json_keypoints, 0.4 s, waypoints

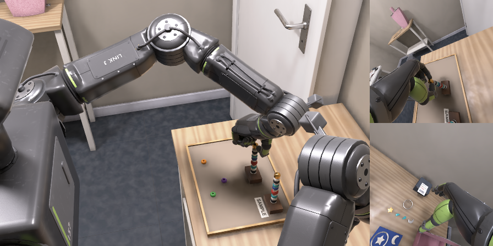R 573 -195 304, 0 0 -100, 100 0 0, 96, tips 15 -12 123, 21 106 124, 4 106 125, -13 107 122, -28 104 102. L 517 184 115, 0 0 -100, 38 -92 0, 4, tips 17 -33 106, 18 -60 108, 6 -43 74, -10 -40 66, -21 -39 59. Base. Camera 271 -485 853, 9 73 -67, 98 -17 -5
{"right": {"points": [573.1, -194.7, 424.4, 514.8, -194.6, 304.5, 630.8, -194.6, 304.2], "thumb": [15.0, -12.0, 123.1], "index": [21.1, 105.6, 124.2], "middle": [4.0, 106.2, 125.3], "ring": [-12.5, 106.7, 121.6], "little": [-28.2, 104.4, 102.2]}, "left": {"points": [516.7, 184.3, 234.6, 521.5, 173.1, 114.6, 512.3, 195.4, 114.6], "thumb": [17.2, -32.8, 106.4], "index": [18.0, -60.5, 107.9], "middle": [6.4, -43.5, 74.1], "ring": [-9.7, -40.4, 66.1], "little": [-21.0, -38.8, 59.1]}, "base": [0.0, 0.0, 0.000]}

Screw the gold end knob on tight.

{"right": {"points": [573.2, -194.6, 424.3, 514.9, -194.7, 304.4, 630.9, -194.7, 304.1]}, "left": {"points": [518.1, 184.6, 234.6, 518.3, 174.5, 114.6, 517.8, 194.8, 114.6], "thumb": [18.2, -36.3, 103.6], "index": [19.1, -55.4, 105.1], "middle": [6.4, -43.5, 71.1], "ring": [-9.7, -40.4, 63.1], "little": [-21.0, -39.8, 57.1]}, "base": [0.1, 0.0, 0.000]}
